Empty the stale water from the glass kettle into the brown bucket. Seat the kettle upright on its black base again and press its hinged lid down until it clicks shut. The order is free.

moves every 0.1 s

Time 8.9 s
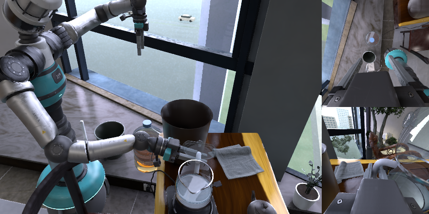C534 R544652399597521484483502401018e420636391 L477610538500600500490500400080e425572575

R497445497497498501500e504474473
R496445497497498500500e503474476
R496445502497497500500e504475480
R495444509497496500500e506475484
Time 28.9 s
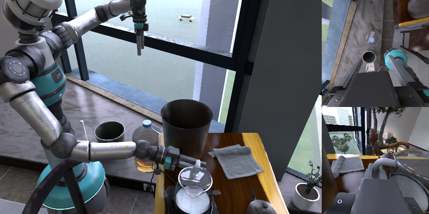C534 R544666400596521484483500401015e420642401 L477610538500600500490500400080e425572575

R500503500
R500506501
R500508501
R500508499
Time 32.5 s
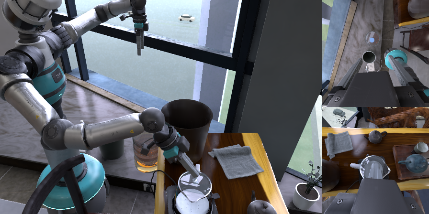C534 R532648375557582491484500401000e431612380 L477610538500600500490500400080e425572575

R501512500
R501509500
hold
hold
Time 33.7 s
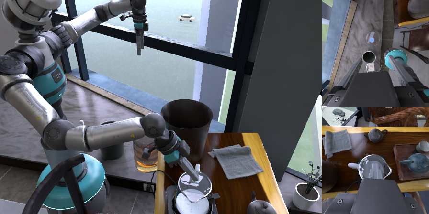C534 R532651375557582491484500401000e431613381 L477610538500600500490500400080e425572575

hold
hold
hold
hold
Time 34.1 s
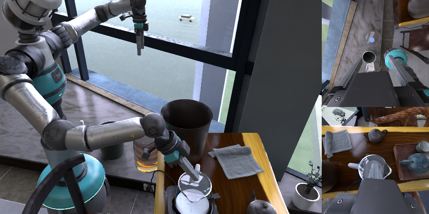C534 R532651375557582491484500401000e431613381 L477610538500600500490500400080e425572575

hold
hold
hold
R500503500
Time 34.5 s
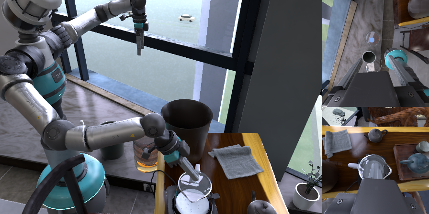C534 R532651375557582491484500401000e431613381 L477610538500600500490500400080e425572575

R500505500
R500507500
R500510500
R500513500
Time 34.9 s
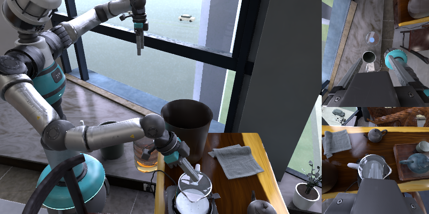C534 R532652375557581490484500401000e431613381 L477610538500600500490500400080e425572575

R499514500
R499518500
R499521500
R499524500
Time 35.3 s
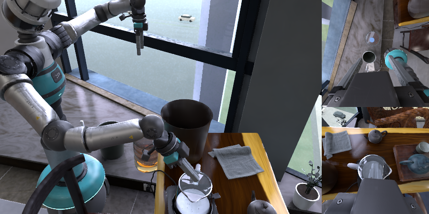C534 R533652375559580490484500401000e431614381 L477610538500600500490500400080e425572575

R498527500
R498529500
R497530500
hold
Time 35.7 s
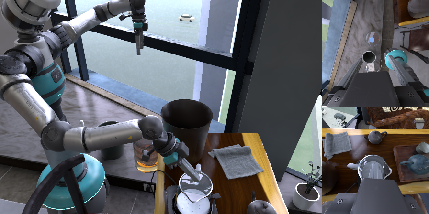C534 R533652375560579490484500401000e430614381 L476610538500600500490500400080e425572575

hold
hold
hold
hold
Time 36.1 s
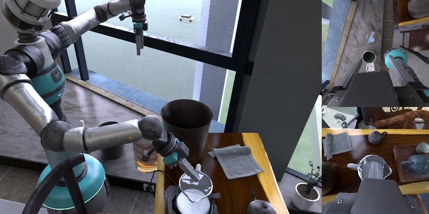C534 R533652375561579490484500401000e430615381 L476610538500600500490500400080e425572575

hold
hold
hold
hold
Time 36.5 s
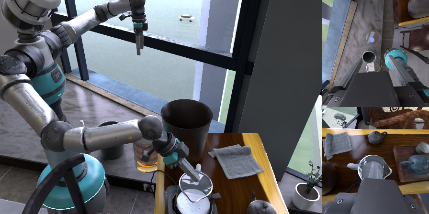C534 R533652375561579490484500401000e430615381 L476610538500600500490500400080e425572575

hold
hold
hold
hold
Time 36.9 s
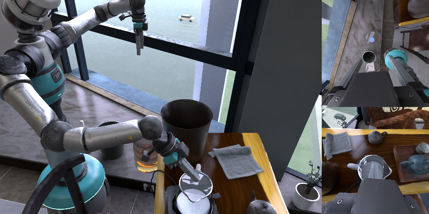C534 R533652375561579490484500401000e430615381 L476610538500600500490500400080e425572575

hold
R497526500
R497521500
R497512500
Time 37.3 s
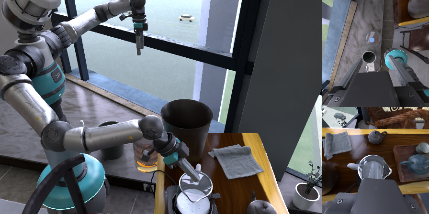C534 R533652375560580490484500401000e430614381 L477610538500600500490500400080e425572575

R496502501501500505510
R494490501501500503508
R493477501500500501528
R489466503
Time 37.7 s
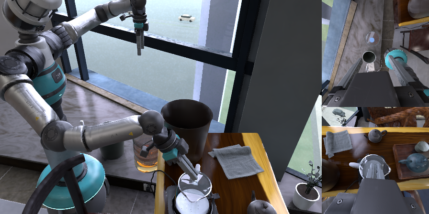C534 R531647375557582491484500401006e430612380 L477610538500600500490500400080e425572575

R482464505500500500540
R478464504500500500540
R478466504500500501540
R481471504500500501540e493488488
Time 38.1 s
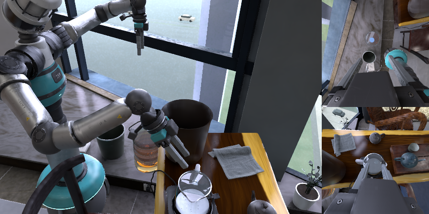C534 R522631377557582490484500401042e426609374 L477610538500600500490500400080e425572575

R484476504500500500538e494490490
R489484502
R494491501
R498496501
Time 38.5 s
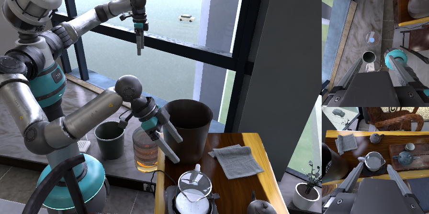C534 R517624378557582490484500401078e424606371 L477610538500600500490500400080e425572575

hold
R500500500
hold
hold
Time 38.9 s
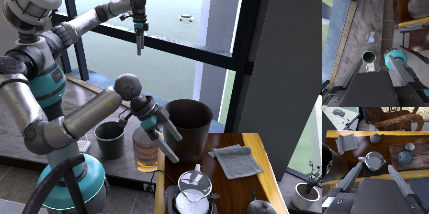C534 R517623378557582490484500401080e424606371 L477610538500600500490500400080e425572575

hold
hold
hold
hold
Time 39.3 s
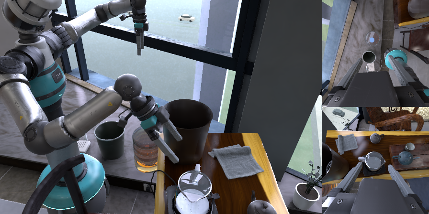C534 R517623378557582490484500401080e424606371 L477610538500600500490500400080e425572575

hold
hold
hold
hold
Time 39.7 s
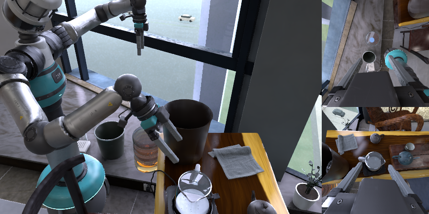C534 R517623378557582490484500401080e424606371 L477610538500600500490500400080e425572575

hold
hold
hold
hold
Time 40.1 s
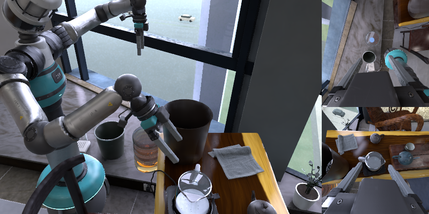C534 R517623378557582490484500401080e424606371 L477610538500600500490500400080e425572575

hold
hold
hold
hold
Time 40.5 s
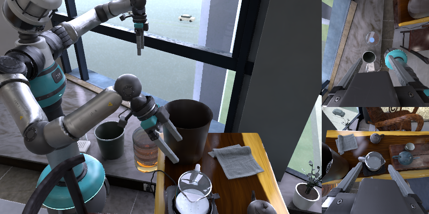C534 R517623378557582490484500401080e424606371 L477610538500600500490500400080e425572575

hold
hold
hold
hold
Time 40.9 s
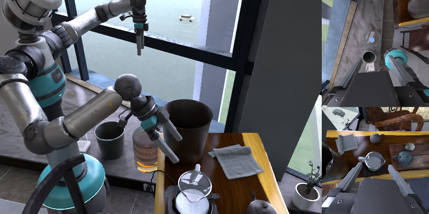C534 R517623378557582490484500401080e424606371 L477610538500600500490500400080e425572575

hold
hold
hold
hold
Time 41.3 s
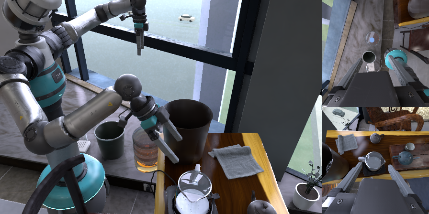C534 R517623378557582490484500401080e424606371 L477610538500600500490500400080e425572575

done
